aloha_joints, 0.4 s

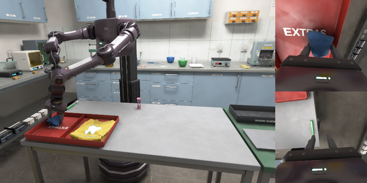R joints 82 34 -97 96 -79 -8 121, 468 -133 152, 0 0 -100, 51 -86 0, 40. L joints 62 11 -81 41 -58 -11 141, 614 73 27, 13 -21 -97, 50 -83 25, 64. Torso joints 831. Base. Camera 975 1063 509, -71 -63 -32, -66 75 -2
[1.089, 0.200, -1.411, 0.709, -1.019, -0.192, 2.464, 0.58, 1.429, 0.597, -1.689, 1.673, -1.383, -0.140, 2.104, 0.36, 0.831, 0.000, 0.000, 0.000]

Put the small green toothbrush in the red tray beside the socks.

[1.114, 0.140, -1.435, 0.620, -1.075, -0.205, 2.463, 0.71, 1.429, 0.597, -1.689, 1.673, -1.383, -0.140, 2.104, 0.36, 0.831, 0.000, 0.000, 0.000]
